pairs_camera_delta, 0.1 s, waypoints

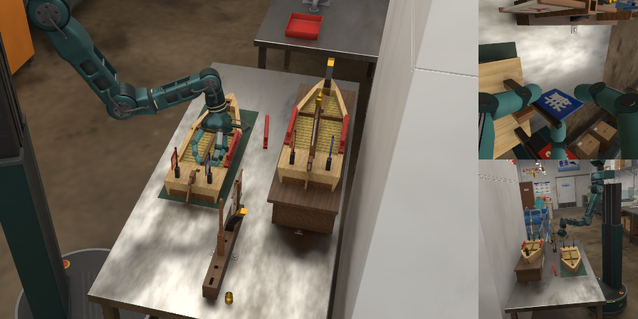R -91 3 1754, -20 98 -1, -62 -14 -77, 44, tips 0 -31 153, 26 15 152, -27 16 152. Base. Camera 1294, 2 -77 -64

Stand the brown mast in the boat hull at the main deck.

position x=+0 y=+0 z=+0 rotation rx=+0.1 ry=-0.5 rz=-0.5 grip=+11 thumb thumb_x=+0 thumb_y=-5 thumb_z=+0 index index_x=+5 index_y=+3 index_z=+0 middle middle_x=-4 middle_y=+3 middle_z=+0 | base forward=+0 left=+0 turn_left=+0.0
